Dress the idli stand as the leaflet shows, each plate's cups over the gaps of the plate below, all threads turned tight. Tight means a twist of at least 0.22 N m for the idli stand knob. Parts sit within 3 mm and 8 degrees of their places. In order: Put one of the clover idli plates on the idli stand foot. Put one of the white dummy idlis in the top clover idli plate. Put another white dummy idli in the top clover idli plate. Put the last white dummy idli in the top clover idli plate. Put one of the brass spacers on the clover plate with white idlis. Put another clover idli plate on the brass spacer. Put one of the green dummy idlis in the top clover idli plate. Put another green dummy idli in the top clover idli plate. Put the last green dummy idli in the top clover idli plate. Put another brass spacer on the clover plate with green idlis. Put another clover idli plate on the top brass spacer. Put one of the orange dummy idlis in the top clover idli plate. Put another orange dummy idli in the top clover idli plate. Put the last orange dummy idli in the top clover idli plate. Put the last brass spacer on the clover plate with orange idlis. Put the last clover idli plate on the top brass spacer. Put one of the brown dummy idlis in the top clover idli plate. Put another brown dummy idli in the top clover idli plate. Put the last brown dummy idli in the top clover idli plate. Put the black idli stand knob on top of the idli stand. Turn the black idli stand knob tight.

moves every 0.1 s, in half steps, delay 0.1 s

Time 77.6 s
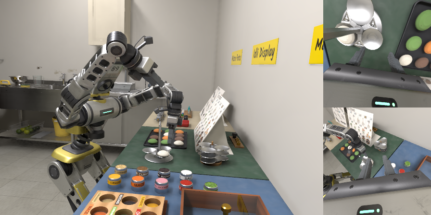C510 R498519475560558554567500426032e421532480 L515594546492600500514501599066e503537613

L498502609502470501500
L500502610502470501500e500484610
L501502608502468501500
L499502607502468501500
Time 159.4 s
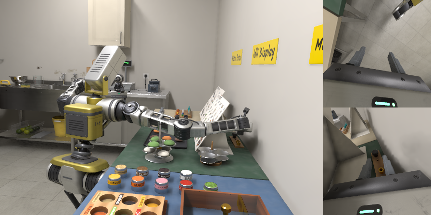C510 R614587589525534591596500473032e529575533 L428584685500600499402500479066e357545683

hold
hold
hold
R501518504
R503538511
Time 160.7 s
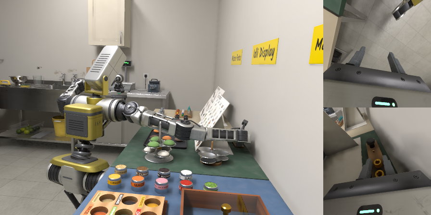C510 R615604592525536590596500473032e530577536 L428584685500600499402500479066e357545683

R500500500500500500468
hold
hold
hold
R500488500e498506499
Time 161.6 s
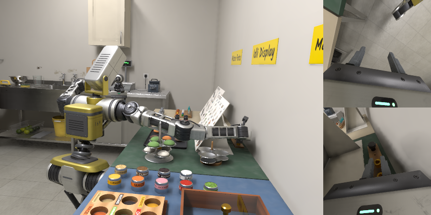C510 R615595590525536590596500473020e529576534 L428584685500600499402500479066e357545683

R496406484506498500500
R498400491507496498500
R500398494507496498500
R500398494509498498500
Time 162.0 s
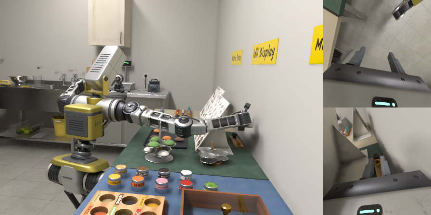C510 R614577587524532591597500475020e530572534 L428584685500600499402500479066e357545683

R500398494509498498500
R500398492507500498500
R498398493
R498400493498506499500
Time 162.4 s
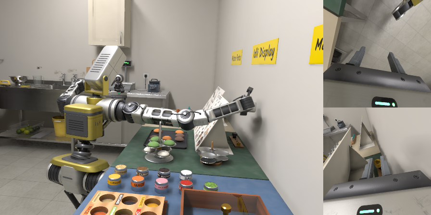C510 R614555586523527593597500476020e533564541 L428584685500600499402500479066e357545683

R496402491491514504500
R491406496482520506500
R485412511478522507500
R479424532475520508500e494446521
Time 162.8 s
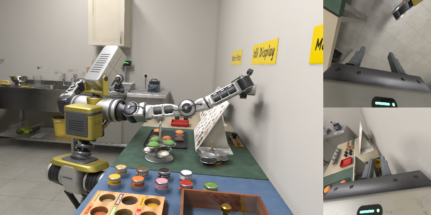C510 R612531585532536588594501466020e535549550 L428584685500600499402500479066e357545683

R475438549475516510500
R474452551479512509500
R479468540483508508500
R488482524490504506500
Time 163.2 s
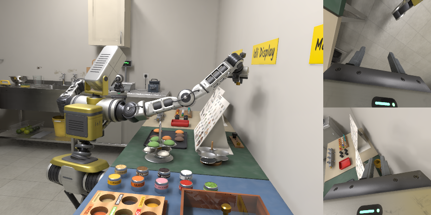C510 R607519594538553576589500455020e533538557 L428584685500600499402500479066e357545683

hold
hold
hold
hold
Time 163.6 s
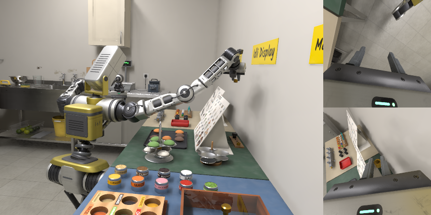C510 R606517596538556574589500454020e533536558 L428584685500600499402500479066e357545683

B499500495
B497500481
B493500463
R500500494 B491500450
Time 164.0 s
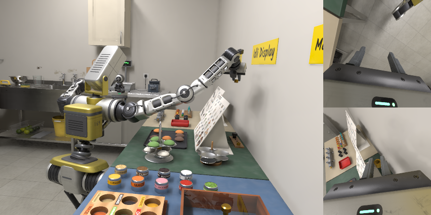C510 R606517592539556573588500452020e532536554 L430584684500600499402500482066e359545684

L503498497 B490501446
B491501452
L499500502 B494500466
B498500484
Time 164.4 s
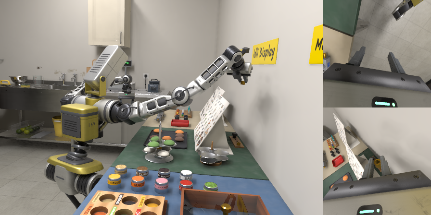C510 R603517557550556567580501440020e525537532 L444584675500600499400500497066e375545687

R502500507 L497502503 B500500494
B500500491
B500500482
L503500497 B500500473
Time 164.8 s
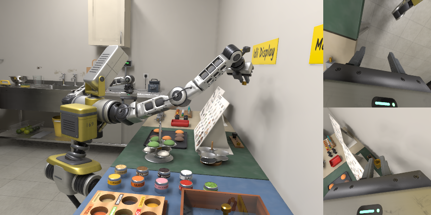C510 R602517549553556564577500436020e523536527 L447584674500600499400500501066e378545687

R501500498 L502500499 B500500465
R499500498 B500500458
B500500451
R501500498 B500500445
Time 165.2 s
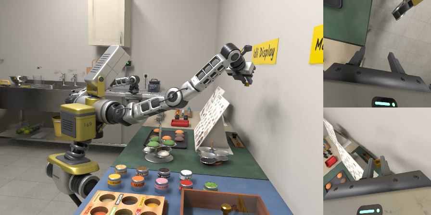C510 R598517525560556557569500428020e515537511 L459584668500600499401500513066e395545690

R501500498 B500500439
L501500498 B500500434
B500500430
B500500426
